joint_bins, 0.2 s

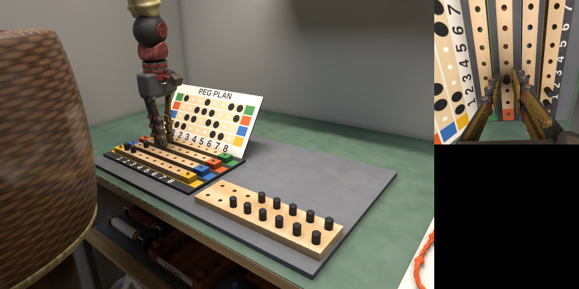R joints 7 25 60 86 -2 9 -80, 462 -52 60, 0 -1 -100, -97 26 0, 20. Torso joints 450. Camera -222 -580 386, 81 43 -39, 45 -89 -6

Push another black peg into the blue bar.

128 125 128 130 128 129 128 39 128
